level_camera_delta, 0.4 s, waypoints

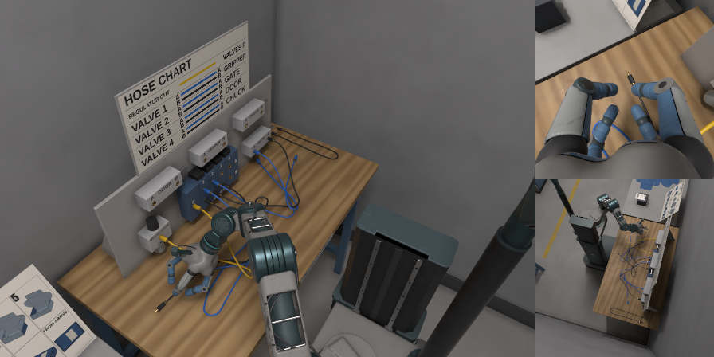R -244 1043 642, -55 79 -27, 17 43 89, 38, tips 0 -28 157, 28 0 157, 0 29 158, -29 0 158. Base. Camera 1146, 1 69 73, 100 -1 0

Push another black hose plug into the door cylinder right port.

R499509482513479479501t500500500i500500500m500501500r499500499 B500500500
